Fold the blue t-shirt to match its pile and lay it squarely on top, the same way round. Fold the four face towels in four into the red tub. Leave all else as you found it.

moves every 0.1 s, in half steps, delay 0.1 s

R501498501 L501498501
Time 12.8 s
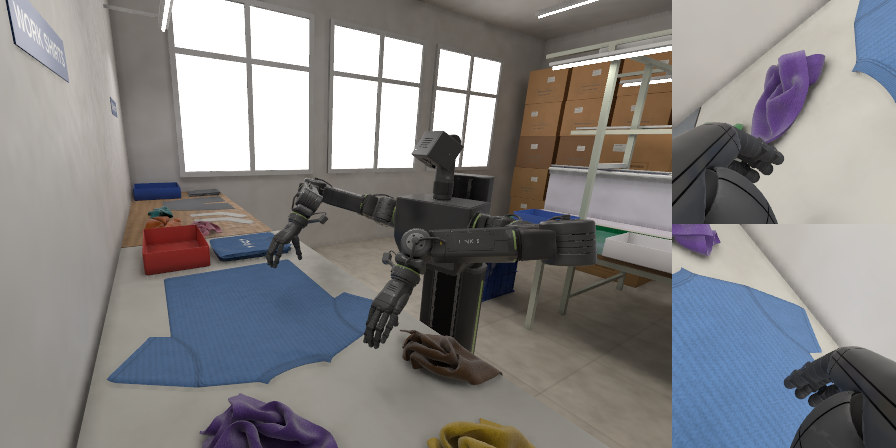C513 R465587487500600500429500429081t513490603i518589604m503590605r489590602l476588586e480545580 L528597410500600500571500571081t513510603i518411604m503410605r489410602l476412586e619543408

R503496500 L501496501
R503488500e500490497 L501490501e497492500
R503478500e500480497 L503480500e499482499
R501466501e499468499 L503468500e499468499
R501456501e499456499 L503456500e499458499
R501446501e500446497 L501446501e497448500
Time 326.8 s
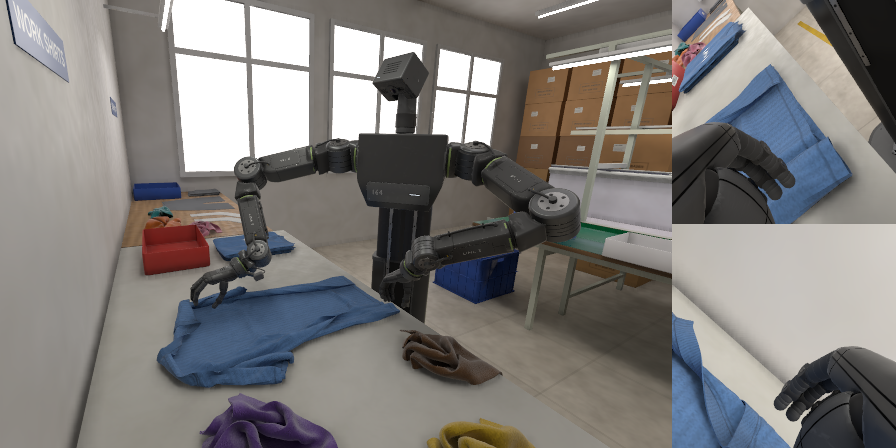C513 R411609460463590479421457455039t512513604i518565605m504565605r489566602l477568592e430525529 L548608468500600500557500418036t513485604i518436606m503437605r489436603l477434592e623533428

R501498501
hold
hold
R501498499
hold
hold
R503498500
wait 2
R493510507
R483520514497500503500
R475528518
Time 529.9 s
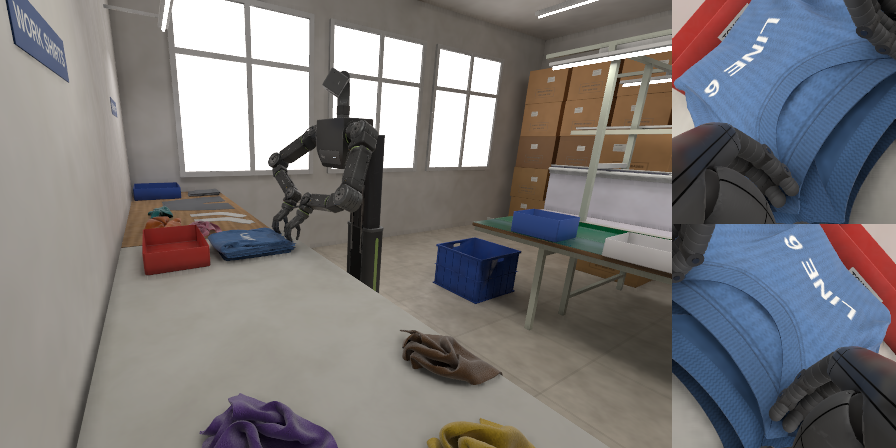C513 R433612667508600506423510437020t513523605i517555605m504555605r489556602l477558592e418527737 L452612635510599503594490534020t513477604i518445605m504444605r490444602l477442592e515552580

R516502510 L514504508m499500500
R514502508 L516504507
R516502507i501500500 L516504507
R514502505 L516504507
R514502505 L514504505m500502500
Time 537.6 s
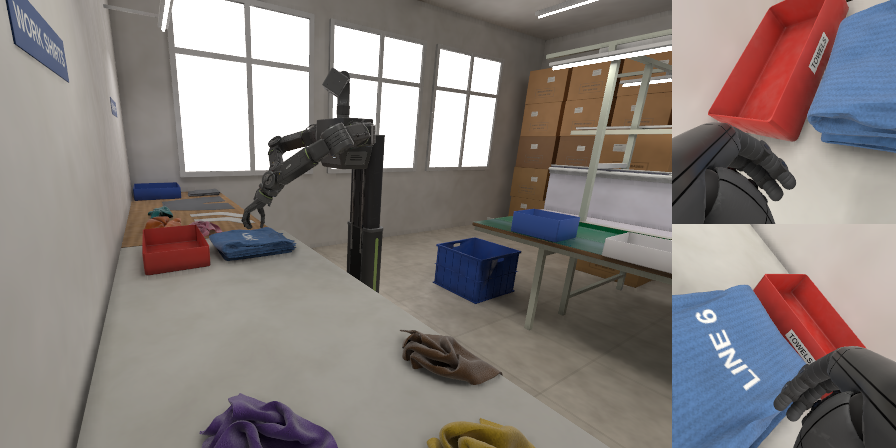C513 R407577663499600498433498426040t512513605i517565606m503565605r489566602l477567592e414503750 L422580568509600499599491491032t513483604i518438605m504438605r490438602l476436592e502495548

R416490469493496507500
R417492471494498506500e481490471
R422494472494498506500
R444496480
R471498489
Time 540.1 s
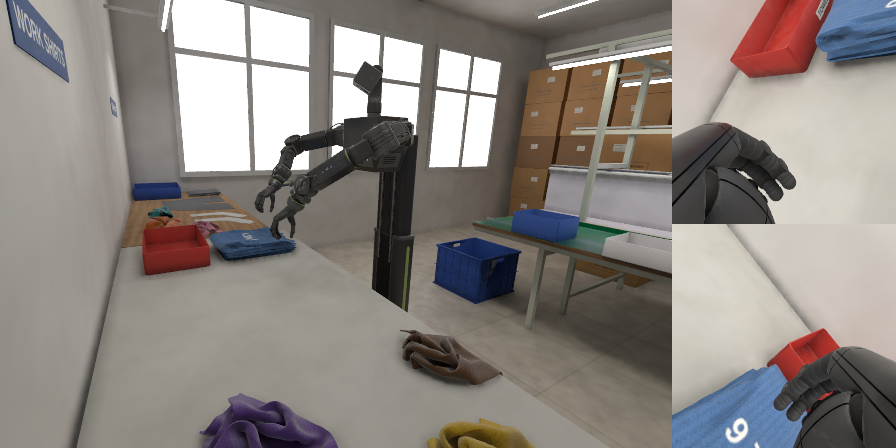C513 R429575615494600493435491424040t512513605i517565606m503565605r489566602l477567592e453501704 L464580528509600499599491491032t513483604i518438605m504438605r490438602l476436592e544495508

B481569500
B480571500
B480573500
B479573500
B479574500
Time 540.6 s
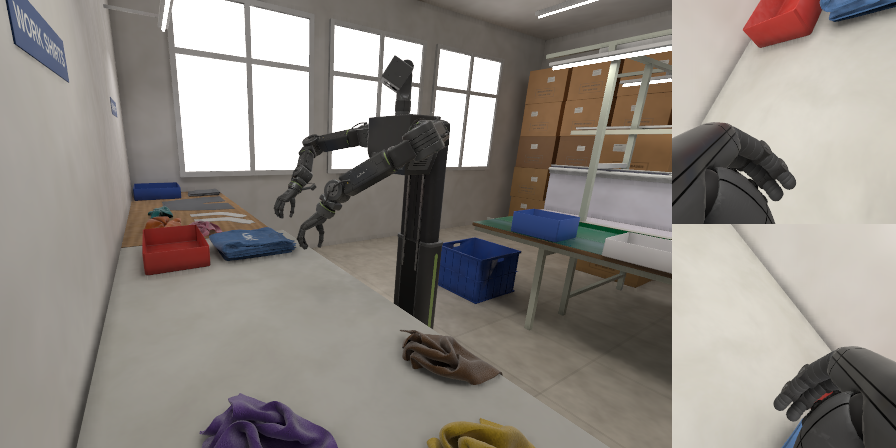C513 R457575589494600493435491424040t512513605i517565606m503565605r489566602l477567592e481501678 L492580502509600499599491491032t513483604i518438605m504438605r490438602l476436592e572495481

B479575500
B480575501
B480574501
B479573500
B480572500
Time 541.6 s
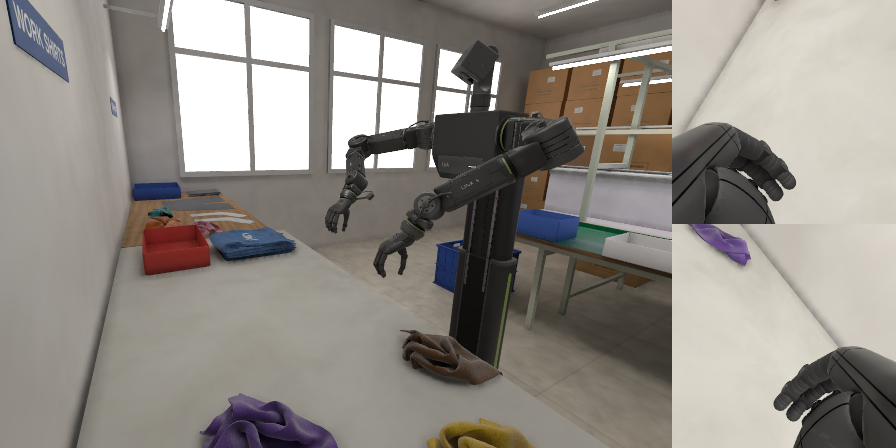C513 R510575538494600493435491424040t512513605i517565606m503565605r489566602l477567592e536501624 L545580451509600499599491491032t513483604i518438605m504438605r490438602l476436592e628495428

B484557500
B485553500
B487548500
B488544500
B489540501
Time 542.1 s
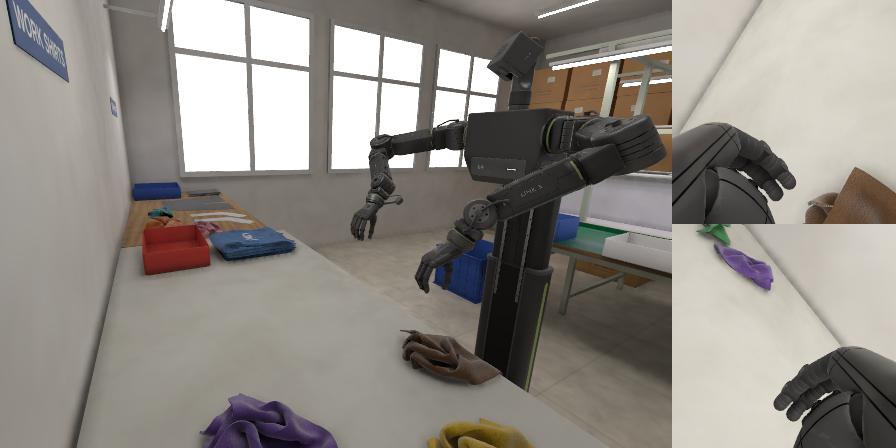C513 R532575517494600494435491424040t512513605i517565606m503565605r489566602l477567592e556501605 L566580431509600499599491491032t513483604i518438605m504438605r490438602l476436592e648495409

B490535500
B492530500
B493525500
B494519500
B496514500
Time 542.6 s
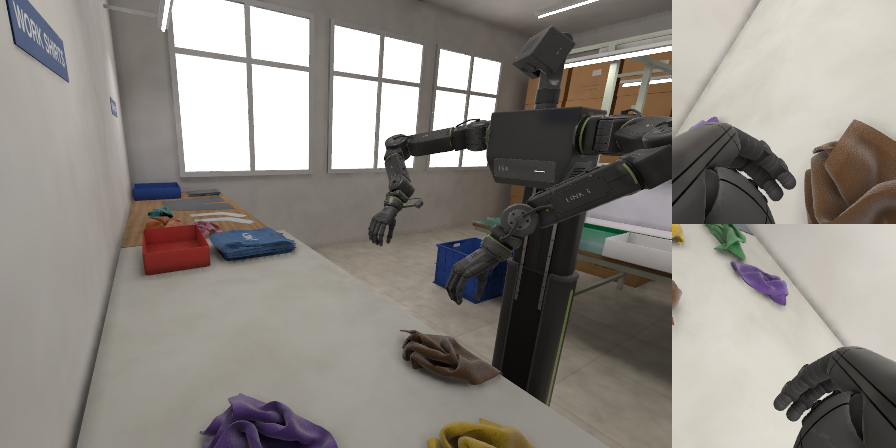C513 R544575506494600494435491424040t512513605i517565606m503565605r489566602l477567592e567501595 L579580419509600499599491491032t513483604i518438605m504438605r490438602l476436592e659495399

B498509500
hold
hold
hold
hold
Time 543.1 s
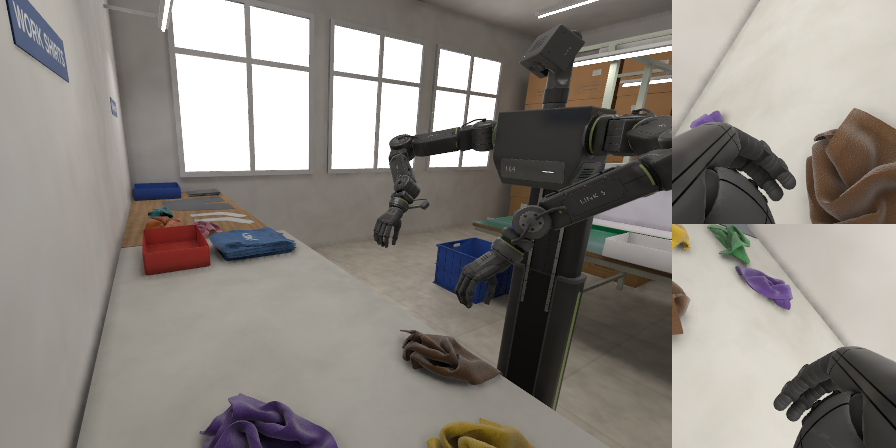C513 R546575504494600494435491424040t512513605i517565606m503565605r489566602l477567592e569501593 L581580417509600499599491491032t513483604i518438605m504438605r490438602l476436592e661495397

hold
hold
hold
hold
hold
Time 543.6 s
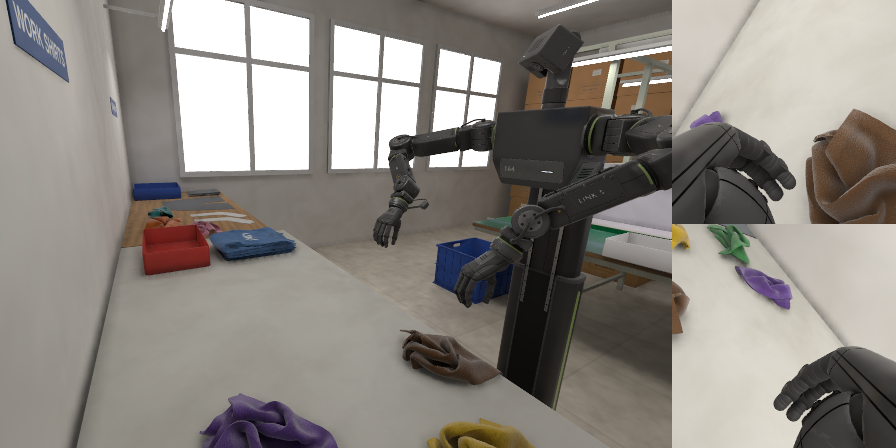C513 R546575504494600493435491424040t512513605i517565606m503565605r489566602l477567592e569501593 L581580417509600499599491491032t513483604i518438605m504438605r490438602l476436592e661495397

B501499500
B507495499
B517487498
B528478497
B537471497
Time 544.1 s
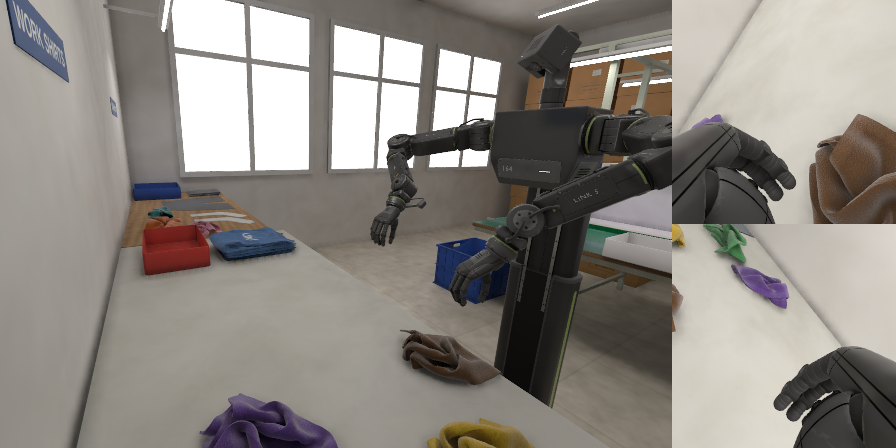C513 R537574505494600494435491425040t512513605i517565606m503565605r489566602l477567592e562501594 L571580419508600499599492490032t513483604i518438605m504438605r490438602l476436592e652495398

B544465496
B549462495
B550461494
B548463495
B543466496
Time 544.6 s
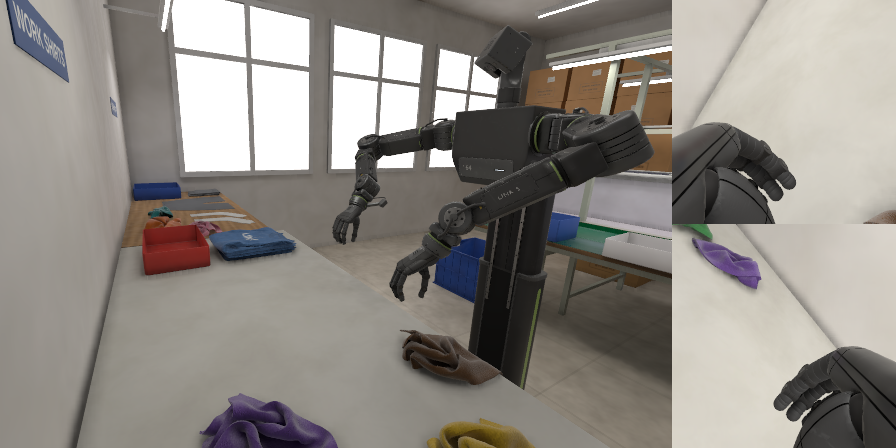C513 R506575512494600494434491426040t512513605i517565606m503565605r489566602l477567592e532501600 L539581424509600499599491489032t513483604i518438605m504438605r490438602l476436592e620495402

B536472497
B526479497
B515488498
hold
hold
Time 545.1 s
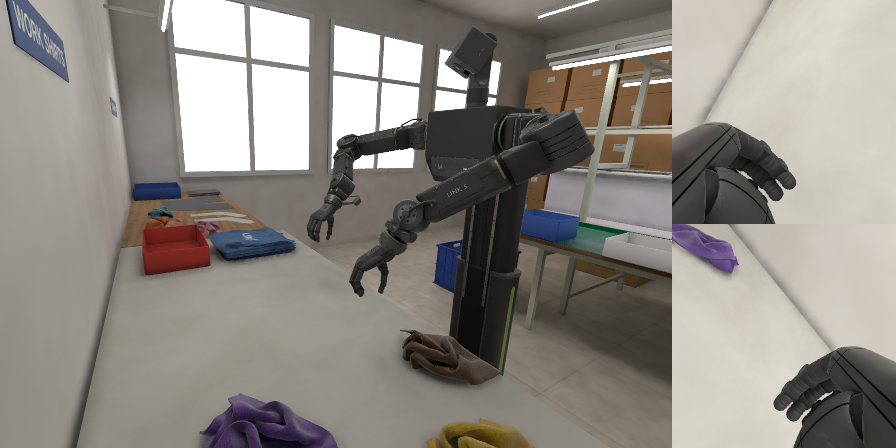C513 R491575516494600493433491426040t512513605i517565606m503565605r489566602l477567592e518501604 L523580428509600499599491488032t513483604i518438605m504438605r490438602l476436592e604494405

hold
hold
hold
hold
hold
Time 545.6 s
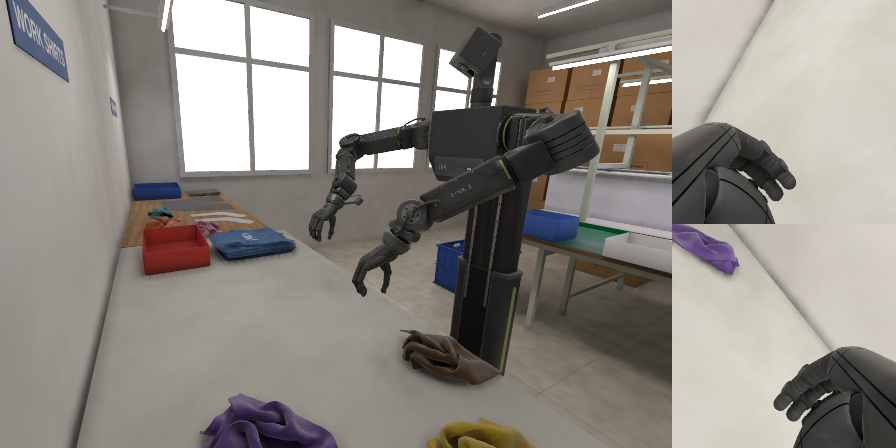C513 R492575515494600494433491426040t512513605i517565606m503565605r489566602l477567592e518501603 L524580427509600499599491488032t513483604i518438605m504438605r490438602l476436592e604495405

hold
hold
hold
hold
hold
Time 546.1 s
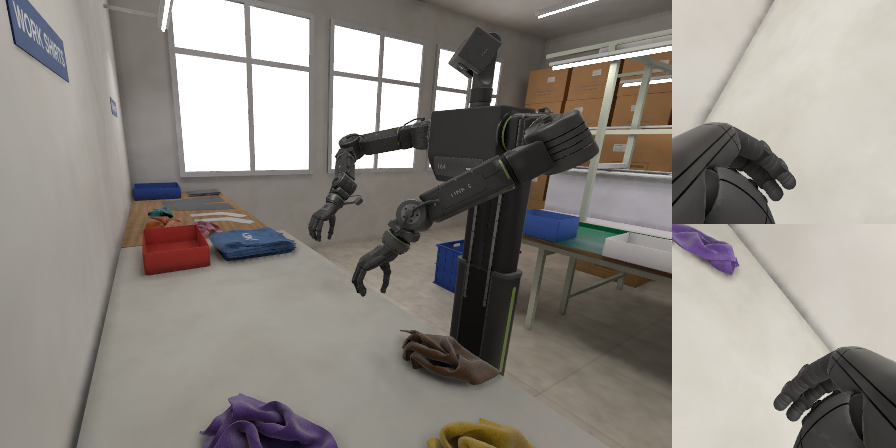C513 R492575515494600494433491426040t512513605i517565606m503565605r489566602l477567592e518501604 L524580427509600499599491488032t513483604i518438605m504438605r490438602l476436592e604495405

hold
R503506500e499508499 L503506500e499508501
R504520501e499522499 L504520501e499522501
R503538500e499540499 L504538501e497540500
R501556501e498556496 L501556501e496556502
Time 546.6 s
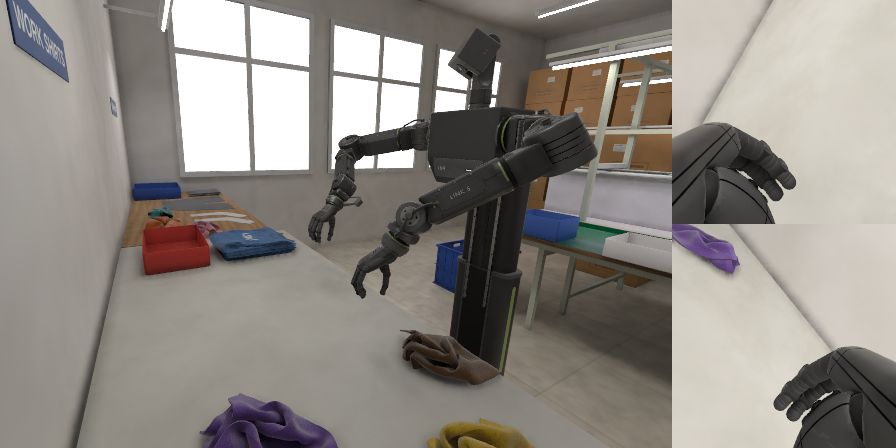C513 R492578515494600494433491426040t512513605i517565606m503565605r489566602l477567592e518504604 L524583427509600499599491488032t513483604i518438605m504438605r490438602l476436592e604497405

R500568500e498566496 L501568501e494566503
R501572501e498568496 L501572501e494570503
R503566500e498564496 L503566500e497566503
R503556500e500558497 L503556500e499558501
R503546500e499550499 L503546500e499550501
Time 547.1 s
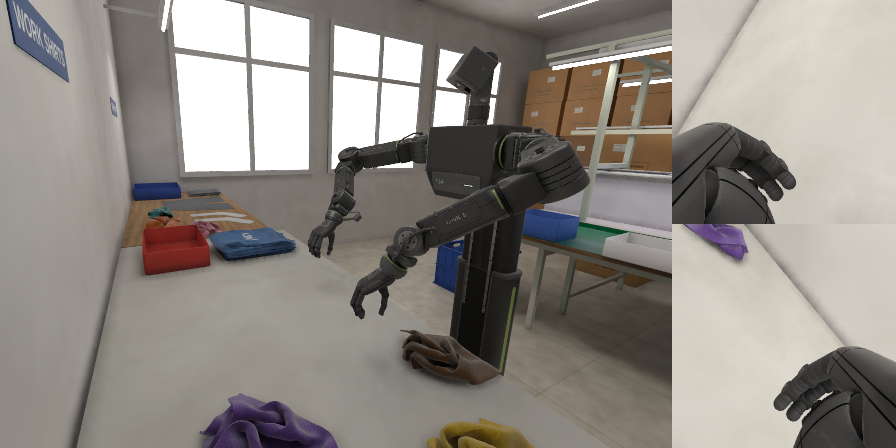C513 R492593515494600494433491426040t512513605i517565606m503565605r489566602l477567592e518517603 L524598427509600499599491488032t513483604i518438605m504438605r490438602l476436592e604511405

R503548500e499550499 L501548501e497550500
R501544501e499550499 L501544501e499550499
R501536501e499542501 L501534501e500542500
hold
hold
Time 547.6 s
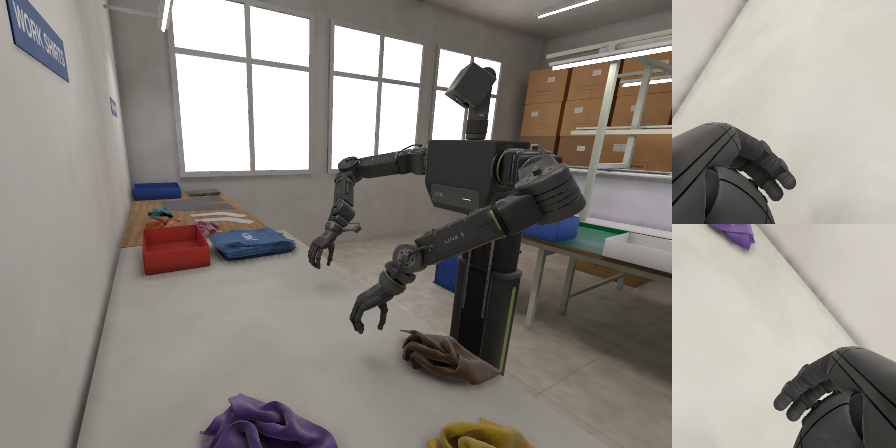C513 R492600515494600494433491426040t512513605i517565606m503565605r489566602l477567592e518526604 L524605427509600499599491488032t513483604i518438605m504438605r490438602l476436592e604519405

hold
hold
R526500481496494502500i500501500m500501500l500501500 L508492494t500501500i500499500m500499500r500499500l500499500
R553502462492488506500r500501500 L512484484500500503500t500502500i500498500m500498500l500498500
R574502446487482507500 L516476477
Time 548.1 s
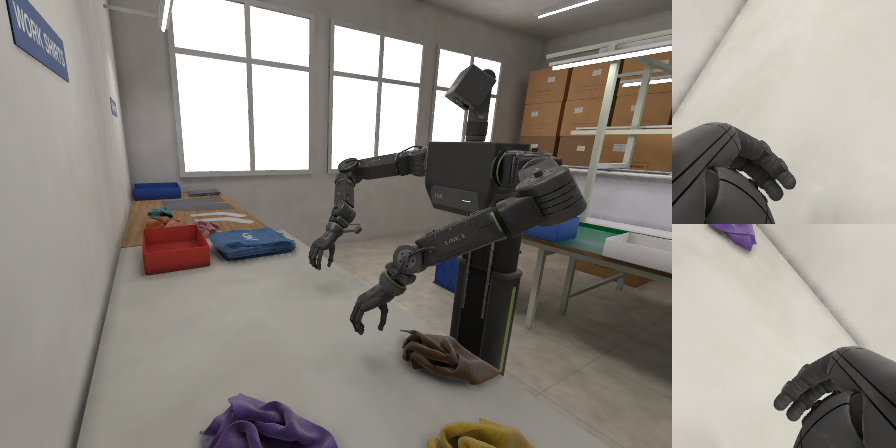C513 R496600512493599491436488424041t512513605i517566606m503566605r489566602l477568592e518527603 L525604426508600499599492488034t513484604i518437605m504437605r490437602l476435592e605519404

R579502440486480509500t500499500 L521472473500498506500t500502500m500498500r500498500
R579504440486480506500 L522470471
R578506439486480506500i500501500m500501500l500501500e494536466 L521472470502498504500t500502500i500499500m500499500r500498500l500499500
R577508440486480506500e495538462 L521472470
R575510439485478507500r500501500e495538459 L521472467502498504500t500502500i500498500m500498500r500499500l500498500
